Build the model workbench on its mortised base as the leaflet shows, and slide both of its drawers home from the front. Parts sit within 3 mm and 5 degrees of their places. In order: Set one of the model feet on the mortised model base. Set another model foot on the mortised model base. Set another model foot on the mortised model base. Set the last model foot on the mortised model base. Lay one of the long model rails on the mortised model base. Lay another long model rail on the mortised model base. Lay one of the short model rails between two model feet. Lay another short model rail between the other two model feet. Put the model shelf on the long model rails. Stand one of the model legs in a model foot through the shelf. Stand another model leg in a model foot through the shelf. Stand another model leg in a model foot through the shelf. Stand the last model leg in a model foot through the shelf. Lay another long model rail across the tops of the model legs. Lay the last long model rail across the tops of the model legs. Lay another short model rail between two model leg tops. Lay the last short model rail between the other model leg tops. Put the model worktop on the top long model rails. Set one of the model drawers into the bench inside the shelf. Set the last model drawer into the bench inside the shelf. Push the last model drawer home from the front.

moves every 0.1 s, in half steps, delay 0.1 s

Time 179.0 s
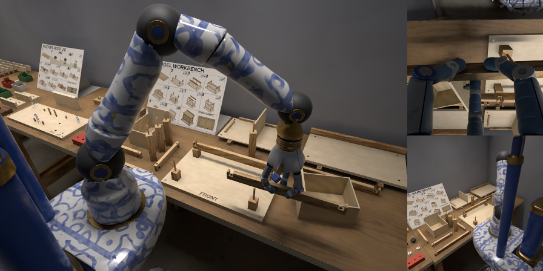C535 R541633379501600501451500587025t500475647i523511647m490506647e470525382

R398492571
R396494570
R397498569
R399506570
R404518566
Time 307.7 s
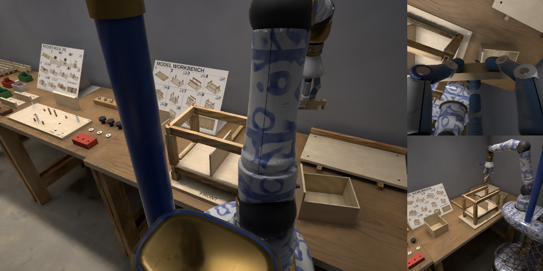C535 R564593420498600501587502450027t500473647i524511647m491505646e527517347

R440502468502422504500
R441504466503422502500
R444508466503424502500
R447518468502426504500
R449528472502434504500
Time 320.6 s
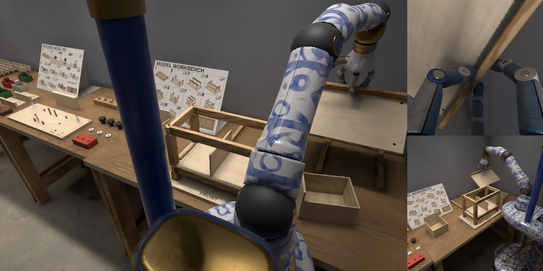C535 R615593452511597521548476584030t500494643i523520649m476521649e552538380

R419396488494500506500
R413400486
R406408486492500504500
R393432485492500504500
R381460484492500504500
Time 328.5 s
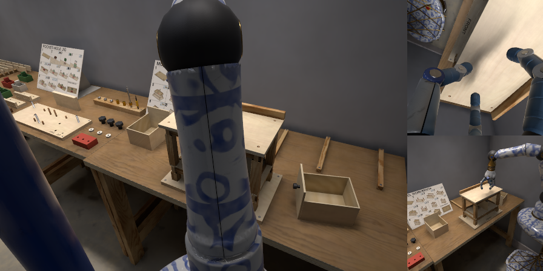C535 R498592405503600506550494586070t500487646i550529647m450529647e497520321

R528502494500514500500t500491501i498499500m502498500
R559504491500530500500i493496500m507496500
R591506485499546502500t500492500i490494500m510494500
R612508482497556501500i490494500m510494500
R621510479498562499500i490494500m510494500
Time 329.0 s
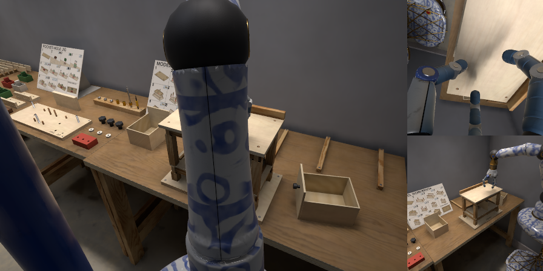C535 R515593403504600504574495567063t500478647i542524647m459524647e500520321

R621510479499562497500i490494500m510494500
R622508477499562497500i489494500m511494500
R623510480499562497500i489494500m511494500
R620520481499560497500i489493500m511494500
R616534480502558497500t500501500i495497500m505497500
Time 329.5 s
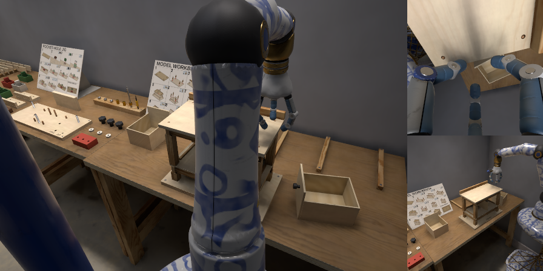C535 R547597397506600500598494517040t500477647i527516647m474515647e506522327

R599560484502550497500t500507498i492495497m508495497
R580586488501542496500t500501500i497498499m502498499
R561604490501532496500t500503499i494497498m505497498
R549610491501524496500t500508496i487493495m512493495e513532549
R530602494502514497500t500498501i501501501m499501501e509530544
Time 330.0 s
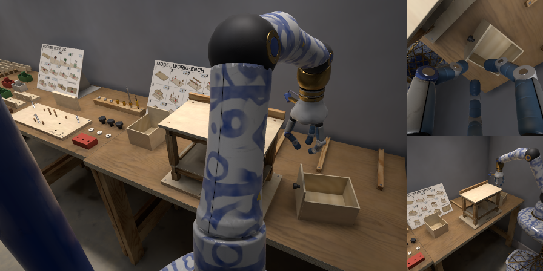C535 R568619394508600498598492481023t500483645i517510644m482510644e512529339

R513590499501506498500t500495502i502501502m498501502
R501574498
R497558501
R497532501
hold
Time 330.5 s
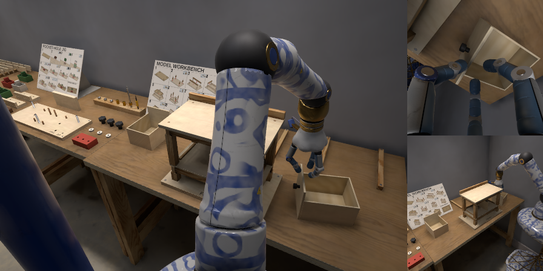C535 R569636394508600497597492478029t500478647i519511646m480511646e514534346

hold
hold
R497520501
R496542499
R493546500501502498500
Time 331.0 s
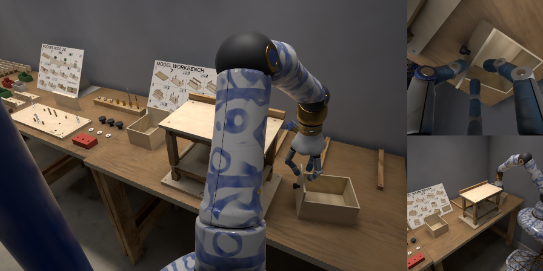C535 R569641394508600498597491479029t500478647i519511646m480511646e514535347

R493534500
R496518499
hold
R500500500
hold
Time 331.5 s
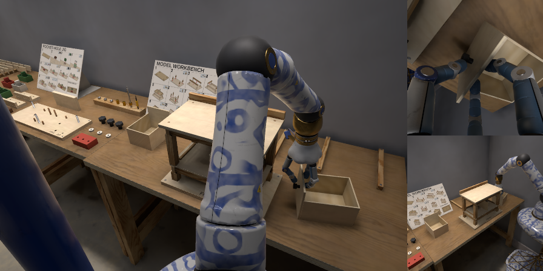C535 R568645394509600498597491478029t500478647i519511646m480511646e514537349

Rt500510500
Rt500515497
Rt500516496
Rt500517493
Rt500516493
Rt500516493
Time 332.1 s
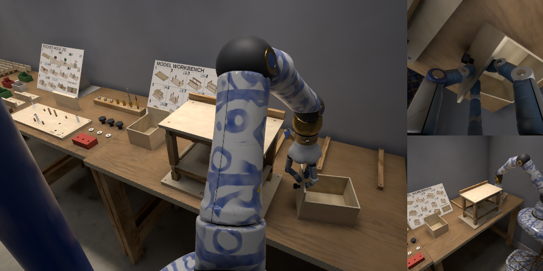C535 R568645394509600498597491478019t500495644i519513647m480513647e514537349

Rt500516493
Rt500516492
Rt500517490
Rt500516488
hold
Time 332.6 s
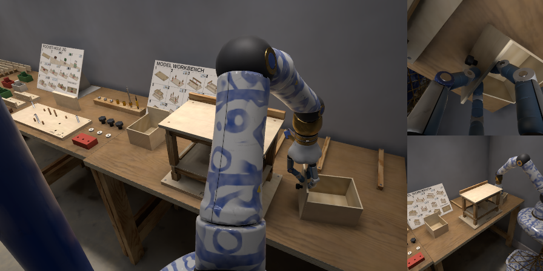C535 R568645394509600498597491478021t500502643i519518647m480518647e514537349

hold
R500470500
R498438499502498501500
R494408494502496501500
R489394488502490501500
R480384472503480499500
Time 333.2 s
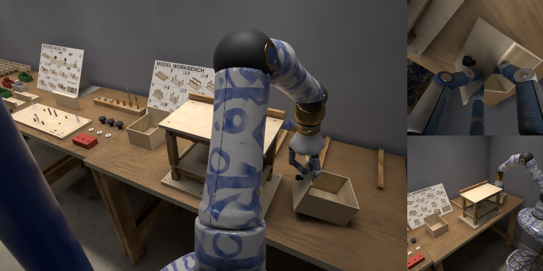C535 R567632393509600499598491480024t500503641i520520648m480520648e512530340

R468380458504472498500
R461380450505466496500
R461380450503464495500
R462380449503464495500
R462380449503464495500
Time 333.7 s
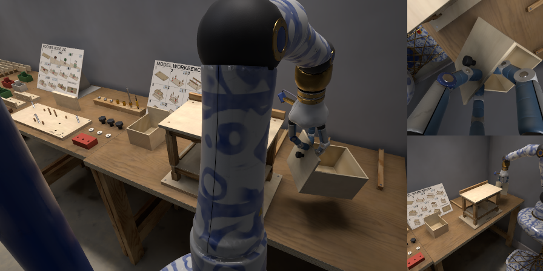C535 R559601382511599507599489506024t500504641i520520648m480520648e508517310

R462382449503464495500
R462388452503466495500
R469410463502472494500
R474434478501480496500
R469456511499484497500
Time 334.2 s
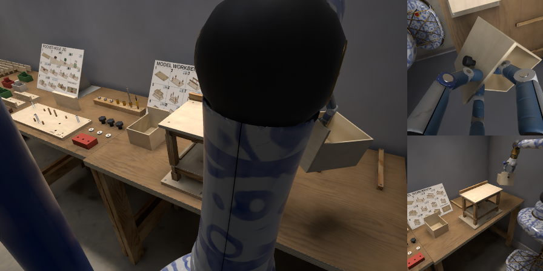C535 R550574371513598514593483533025t500504641i520520648m480520648e509515287

R457466536501484496500
R424466536502480494500
R394462516503476495500
R375470497504474493500e511504462
R370484491504474493500
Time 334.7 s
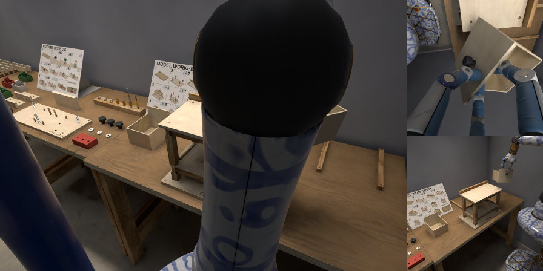C535 R531564376514597518584478549024t500504641i520520648m480520648e509515284

R368498490504474493500
R367506487502474494500
R368510486502474494500
R367512487503474492500
R367512487503474492500
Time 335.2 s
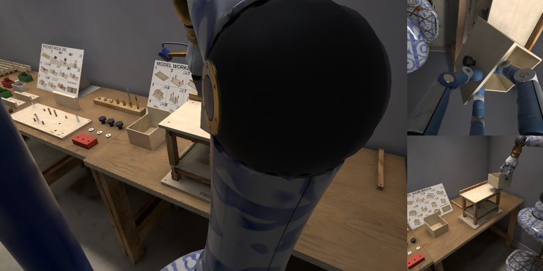C535 R497565373516596525569471566025t500504641i520520648m480520648e509516281

R367510487503474492500
R367510487503474492500
R372514488503474492500
R398534491502480494500
R432552494502488497500
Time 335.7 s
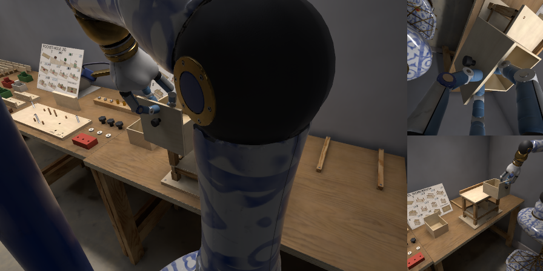C535 R463568369518593531549464579025t500504641i520520648m480520648e504515289

R469566496501494498500
R491572499
R500576500
R502576501
R501574498
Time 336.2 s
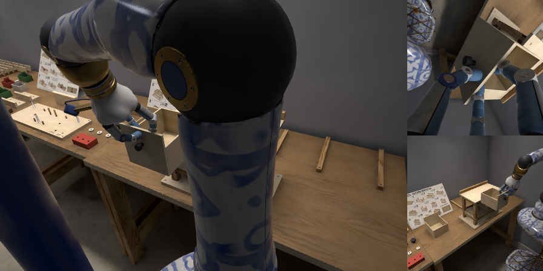C535 R457587369519593531546463581025t500504641i520520648m480520648e501515292

R501574498
R501574498
R500574500
R500572500
R500572500
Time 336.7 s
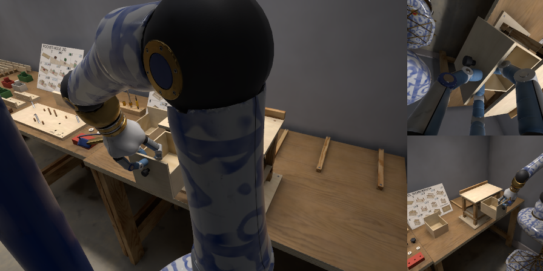C535 R457607369519593531546464581025t500504641i520520648m480520648e498515298

R501566498
R501556498
R499532497
hold
R500498500
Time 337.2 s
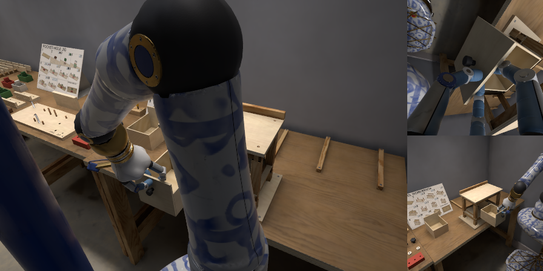C535 R457621369518593531546464581025t500504641i520520648m480520648e495516304

hold
hold
hold
R508502513502498501500
R519508529
